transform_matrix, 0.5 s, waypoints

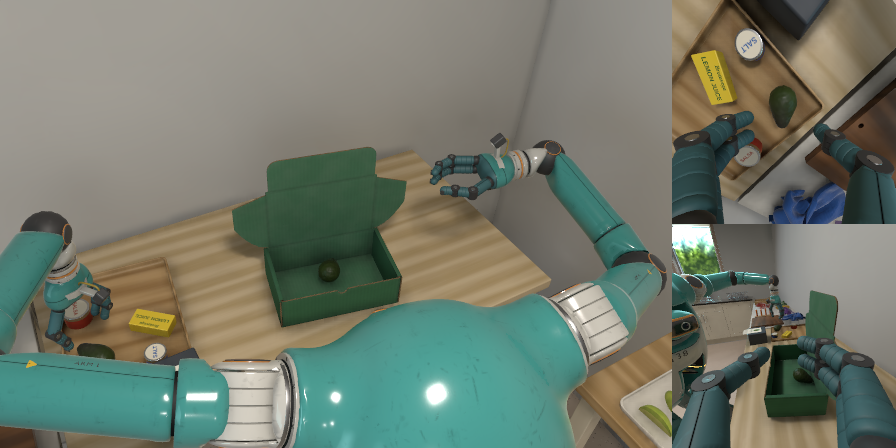R 471 -230 272, 0 100 -8, 100 0 -1, 30, tips 0 -24 145, 12 22 146, -12 23 147. L 412 490 123, 0 0 -100, -76 65 0, 66, tips 0 42 146, 12 -41 147, -12 -41 147. Base. Camera -389 269 1028, 71 -23 -67, -28 -96 3
right matrix: 0.010 1.000 0.001 0.471 0.084 -0.002 0.996 -0.230 0.996 -0.010 -0.084 0.272; gripper: 0.030; thumb: 0.000 -0.024 0.145; index: 0.012 0.022 0.146; middle: -0.012 0.023 0.147
left matrix: -0.652 -0.759 0.000 0.412 -0.759 0.652 -0.001 0.490 0.001 -0.001 -1.000 0.123; gripper: 0.066; thumb: 0.000 0.042 0.146; index: 0.012 -0.041 0.147; middle: -0.012 -0.041 0.147
base: 0.000 0.000 0.000

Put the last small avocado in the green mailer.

right index: 0.012 0.023 0.146; middle: -0.012 0.023 0.146
left matrix: -0.621 -0.784 0.001 0.408 -0.784 0.621 -0.005 0.485 0.003 -0.004 -1.000 0.030; gripper: 0.062; thumb: 0.000 0.041 0.146; index: 0.012 -0.038 0.147; middle: -0.012 -0.039 0.147
